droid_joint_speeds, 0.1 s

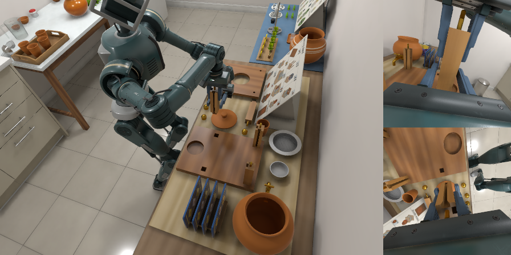R joints 112 47 -96 109 -72 95 -14, 414 -187 248, -1 -1 -100, -97 23 1, 32. L joints 52 9 -62 82 -52 46 -74, 414 -188 203, -24 -97 0, -97 24 0, 46. Torso joints 388. Base. Camera 468 -919 955, -14 62 -78, 99 11 -9

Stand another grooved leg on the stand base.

[0.00, 0.06, -0.02, 0.04, -0.01, -0.01, 0.16, 1.00, -0.04, 0.22, 0.10, 0.10, 0.08, 0.15, -0.03, 0.58, 0.000, 0.000, 0.000, 0.00]
